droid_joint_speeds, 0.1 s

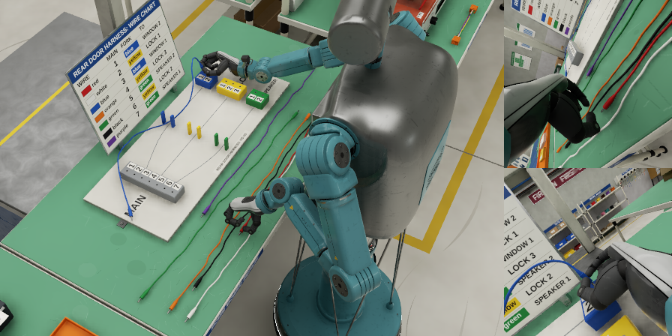R joints 46 22 -62 36 58 22 81, 688 -233 60, 65 73 -21, 75 -66 2, 0, tips 19 36 107, 19 55 108, 7 45 63. L joints -31 19 -21 140 -33 -75 25, 256 256 32, 3 36 -93, -100 -3 -4, 6, tips 18 -32 106, 18 -62 108, 6 -44 74. Torso joints 392. Base. Camera -252 1070 1443, 32 -56 -77, -87 -49 -1

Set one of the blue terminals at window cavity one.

[-0.02, 0.04, 0.03, 0.07, 0.01, -0.02, -0.02, 1.00, 0.000, 0.000, 0.000, 0.000, 0.000, 0.000, 0.000, 0.000, 0.000, 0.00, 0.00, 0.00, 0.00, 0.00, 0.00, 0.00, 0.93, 0.000, 0.000, 0.000, 0.000, 0.000, 0.000, 0.000, 0.000, 0.000, 0.000, 0.000, 0.000, 0.00]
